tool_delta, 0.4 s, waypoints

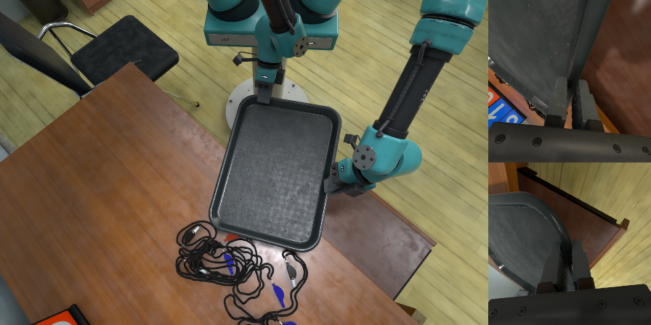R 22 728 473, -13 86 -49, 24 50 83, 10. L 195 722 182, -53 84 -13, 84 50 -21, 11. Camera 907, -5 94 33, 100 6 0

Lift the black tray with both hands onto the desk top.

R633463520500503503490 L476371582502503507489
